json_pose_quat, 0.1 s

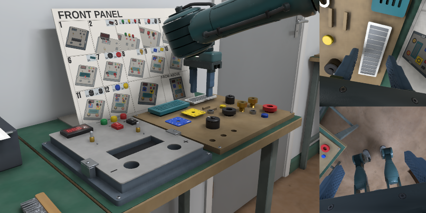R 412 -63 270, 0 0 -100, 0 -100 0, 110. L 536 325 36, 0 0 -100, 83 56 0, 52. Base. Camera -338 581 269, 94 -14 -30, -15 -99 -1
{"right": {"position": [0.412, -0.063, 0.270], "rotation": [0.000, 1.000, 0.000, 0.000], "gripper": 0.110}, "left": {"position": [0.536, 0.325, 0.036], "rotation": [0.001, -0.470, -0.883, -0.001], "gripper": 0.052}, "base": [0.000, 0.000, 0.000]}

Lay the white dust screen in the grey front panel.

{"left": {"position": [0.536, 0.325, 0.033], "rotation": [0.000, -0.470, -0.883, 0.000]}}
